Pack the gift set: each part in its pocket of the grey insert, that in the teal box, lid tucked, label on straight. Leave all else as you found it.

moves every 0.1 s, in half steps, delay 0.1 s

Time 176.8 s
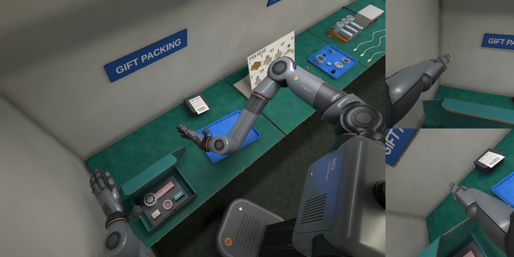C561 R485709344408531475491546589028t558603574i533643597m506653601r478644597e586641386 L439691296514569572589523461028t558397574i533357596m506347601r478356597e511643187

R476518509499502501500 L451532488499468484500
R477516510 L471546494500472476500
R478514509 L487560504500476473500
R481514509 L494572514500480470500
R483514508 L490580522501484469500
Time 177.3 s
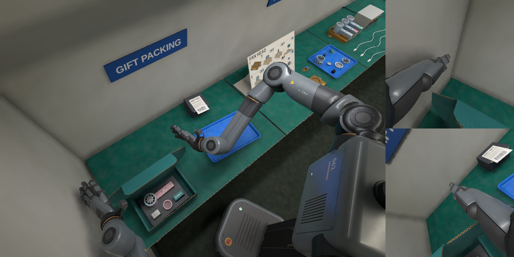C561 R478714346408530475491546588028t558603574i533643597m506653601r478644597e582645383 L429703295509567574599502486028t558397574i533357596m506347601r478356597e508643193

R484510509 L473578533501488475500
R488508508 L457574539499492484500
R491508505 L456552538499494493500
R493506504 L463532528r500499499
R496502501 L478514512r500499498
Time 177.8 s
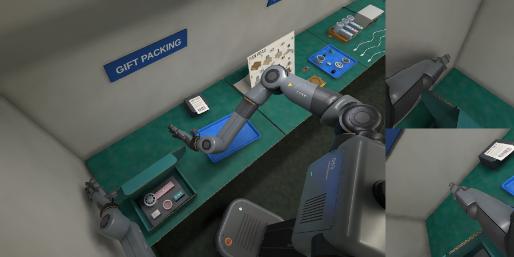C561 R474716349408530475491547588028t558603574i533643597m506653601r478644597e581647381 L421721305515564576599484494028t558397574i533357596m506347601r478357599e502648214

L492502500r500499498
Lr500497495
L499500496500500500500
Lr500496496
L496500496r500496496
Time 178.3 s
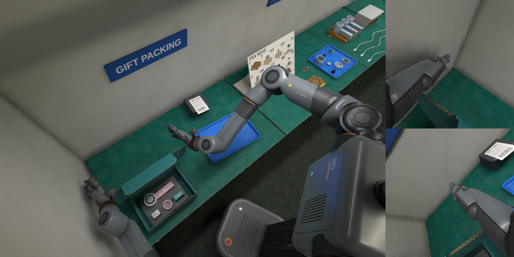C561 R474716349408530475491547588028t558603574i533643597m506653601r478644597e580647381 L420722306515564576599484494028t558397574i533357596m506347601r479359600e502650220

Lr500496496
Lr500495495
hold
Lr499494493
hold
R499500499
Lr499493491
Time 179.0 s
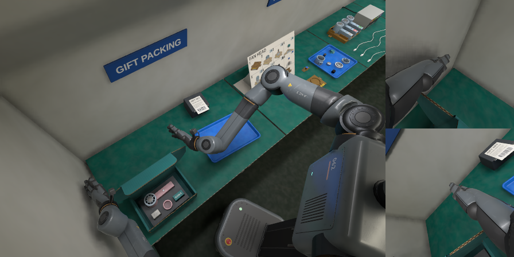C561 R474716349408530475491547588028t558603574i533643597m506653601r478644597e580647381 L420722306515564576599484494028t558397574i533357596m506347601r478358599e502650220

Lr499493491
Lr499492490
hold
R499500499i500497502m500499501 Lr499492490
Rt502499501i498482512m500490509r500497503
Rt505496502i496459515m500466518r502480514 Lr499493490
Rt507495503i495451507m500445513r504455516 Lr499494491
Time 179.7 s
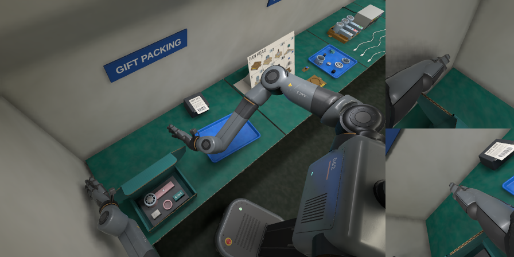C561 R474716349408530475491547588027t558603574i533640599m506653602r478644597e580647381 L420722306515563576598484494028t558397574i533357596m506347601r478356598e502650220

Rt504495504i496459496m500447502r505447505 Lr500495493
Rt505495503i498479494r504456494 Lr499493490
Rt503497502i499491496r502478492 Lr499492489
Rt502498501m500494496 Lr499492488
hold
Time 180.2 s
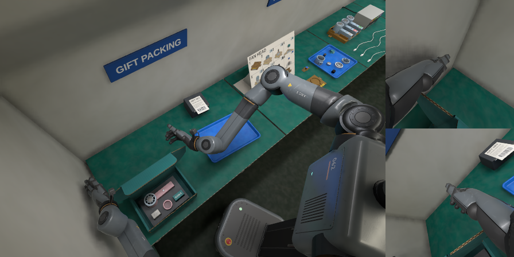C561 R474716348408530475491547588000t566596579i527583606m506588614r484581606e580647381 L420722306516563576598484494028t558397574i533357596m506347601r478357598e502650220

R502500493 L499500487r499495492
R507498480 L511500476r499493488
R510498469 L521500470r500496493
R512498465501502501500 L528498469501498499500r499493488
R511500471503504503500 L530496473507498496500r500496493
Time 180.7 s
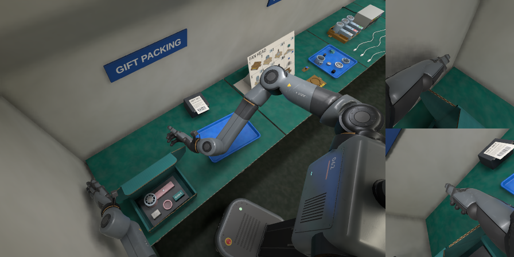C561 R475716345408530475491547588000t567595579i527581605m506585611r484579605e580647380 L423723304515564576599484494028t558397574i533357596m506347601r478355597e502650215

R508502476504504504500 L528496480510500496500r499494489
R508504479505506506500 L528496486513502496500r500497493
R505506479505506506500 L526494490516502494500r500500499
R502506479505506506500 L524496491516502494500r501504505
R500506479505506506500 L522496491516502494500
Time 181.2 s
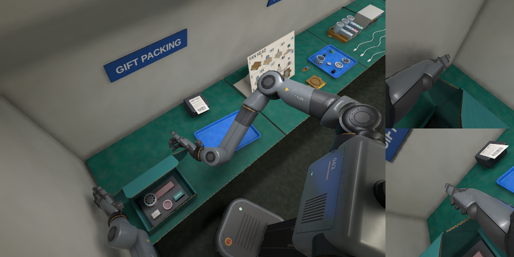C561 R478716340406527480493543590000t567595579i527581605m506585611r484579605e577651377 L430721299517556581598481492028t558397574i533357596m506347601r477350590e506653203

R497506479505508509500 L524498494516504494500r500504505e518528478
R493506477505508509500 L526500498517504495500e519532480
R490506480505508509500 L527502503519502494500
R488506481505508509500 L528500507517502492500
R488506484507508510500 L529500508517502492500m500501501
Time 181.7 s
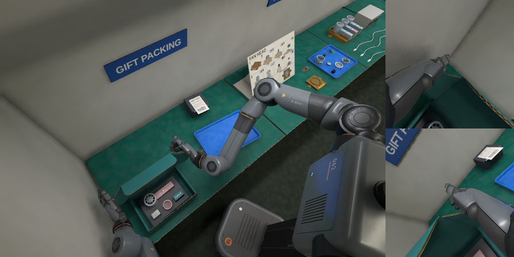C561 R479717335404524486496537593000t567595579i527581605m506585611r484579605e574655373 L435719296521543588597478487029t558397574i533357596m506347601r478356597e511659197

R489506485508508509500 L531502510519502494500
R491506487509508510500 L533504513520502495500
R491504490509508510500 L535502517520500495500i500501501m500501501
R489504491511508509500 L536504519520500495500m500501501
R488504490511508509500r500499500 L534506520519502497500i500501500m500501501
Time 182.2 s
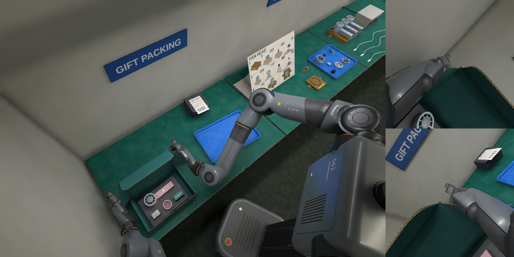C561 R476718331402517495500529596000t567595579i527581605m506585611r484580605e570661365 L443718296523525594595476483028t558397574i533357597m506348601r478356597e517666193

R487504485510508508500 L527508518516500496500i500499498m500501501
R485504484508506509500 L519510515512498495500m500499500
R485504484507506507500r500496501 L512510513509498498500
R487502482505506506500 L508508512i500499500m500499499
R487502480504504507500r500495501 L507506510503498500500t499499500i500500501
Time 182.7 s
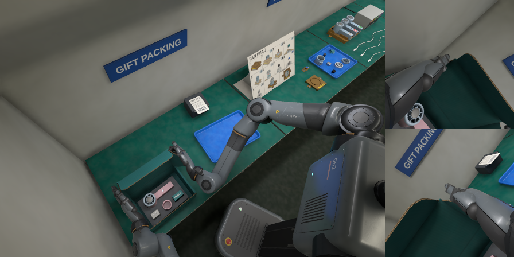C561 R475718330401511503506519598000t567595579i527581605m506585611r484582605e568665358 L449718300522514596596477481028t558397574i533357596m506347602r478356597e522674193

R488502484504504507500 L505506509503498500500t499499500
R489502485505506506500r500495500 L511504512503498500500i500501500
R491502484507506507500 L514506512503498500500i500500499
R495504480509504510500r501494500 L515508508507500505500t500500501i500501500
R501508475511500515500 L520510498512504510500i500500501r500500501
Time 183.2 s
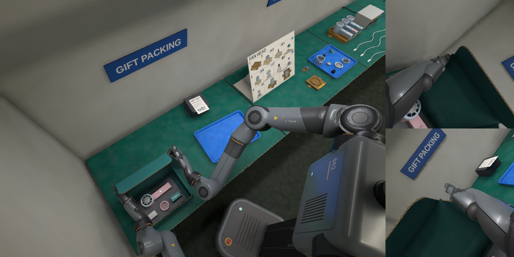C561 R474719327401507510510513599000t567595579i527581605m506585611r484581605e566668351 L450718301518512598596479485028t559397574i533357596m506347601r478355596e526679193

R507510472512498516500r501493500 L523514490516504512500i500501501r500500501
R510514469513498518500t499501501 L525514486521504514500i500501501r500501502
R510518466513496518500r501492500 L525516483521506514500t499500500i500501501r500503503
R509520468510494517500t498501500r501492500 L525520483521508514500t498499500i500501502r500502503
R510526469509492516500t496502500r501491500 L525526480519508515500r500503504
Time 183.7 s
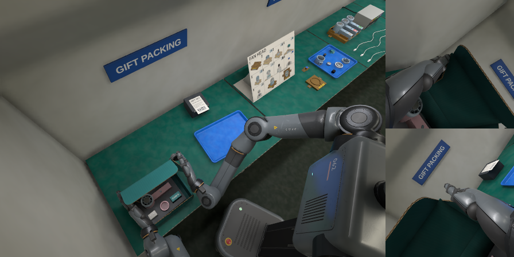C561 R478720321401495510510500599000t568594580i527581605m506585611r484582605e566674343 L455721295518499598598493482029t558397574i533356595m506347601r478353594e534686194

R510530469509488513500t496502499e519534464 L525532477519510515500m500501501r501504505
R507534472505484509500t499500500r501490499e524534476 L522536477515510511500i500504504r500503504
R504538478501482501500r501488498e522528491 L517536480507510507500t500501500
R504536480497484497500r501485497e519522497 L509528489503508503500t501501500
Rt499501499r501483496e513518494 Lt500501500m500502502r500504504
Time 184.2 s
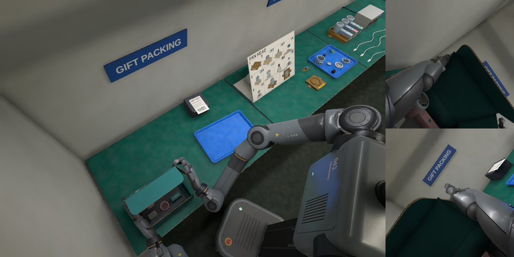C561 R483724316401487501502489599000t567594580i527581605m506586611r484586608e570680339 L460727287524488596597508477029t557396574i534355594m506346600r478354596e535689199

R498528483t498502499r502481494 L500508503t501500500i500504504m500502503
Rt497502499i500498499r502479493 Lt502501500m500502503r500503502
Rm500497500r502478492 L501506504t500499500i500503504m500503503r500503503
Rt495502500r502477491 Lm500502502
R501522489490494501500t496502500r502476490 L498506504i499504505m500502503r500503503
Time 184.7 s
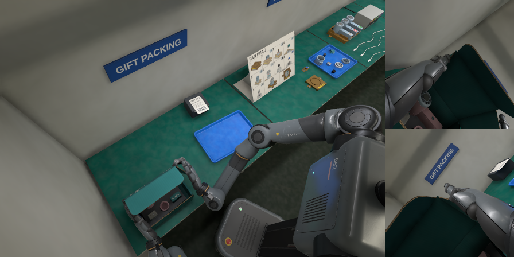C561 R483724316401488499500487599000t569594579i527582605m506587611r484587609e571680340 L461729286525488596597509476029t559397574i533357595m506346600r478356597e534689200

R506514495493496501500m500496499r502476489 L493506501m500503503
R511506503493500501500t496502500i500498500r502475488 L489502502497504497500
R512498513493502501500r502475487 L486496505496504496500i500502502m500501500
R508492517490502498500 L483486510493502495500m500498498r500499500
R499488523485502495500t496503500i500501500m500501500 L479478519488502492500i500498497r500498498
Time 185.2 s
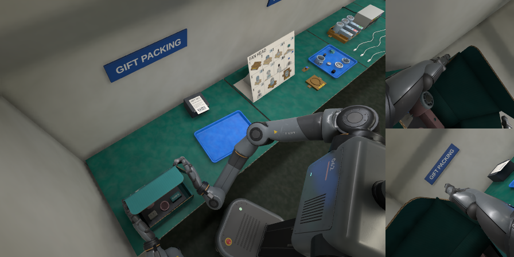C561 R483724318401489499501486599000t567594579i527580604m506583610r484581609e571679343 L458729285525488596597507475025t558397574i533360600m506349603r478359600e533689200

R489490526480504493500t496503500m500502501 L476474524486502491500i500497497r500498498
R479492524480504493500t498502500r501492494 L471476524485500489500
R473492524483504494500t500501500r500497496 L466478522485500489500r500499499
R472492526483502494500r500499498 L465480521485500489500
R472494523483502494500t499501499r500500501 L468480521486500491500
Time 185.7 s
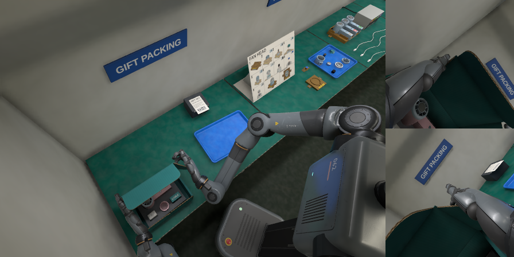C561 R482721324400495504504498600000t564597579i527581604m506584611r485564598e571675351 L452723291526497597597497474028t558397574i533357597m506347602r478357598e528683197

R473494524486502497500t499500499r500502503 L472482520488498492500
R479496519490502498500r500504504 L480488513490500492500
R487500509t499500500r499509505 L488496505494500497500
Rt502499500r499511506
Rt502498501r499510505
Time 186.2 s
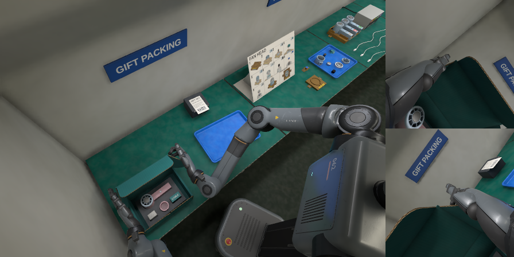C561 R477718329400502507507509599000t564597579i527581604m506584611r485569601e571672355 L446719296526506596596486475028t558397574i533357597m506347602r478356597e522677197

Rt503498500
hold
R495504510497502500500
R495504524493502495500
R488504522492502494500t500500501 L500500503
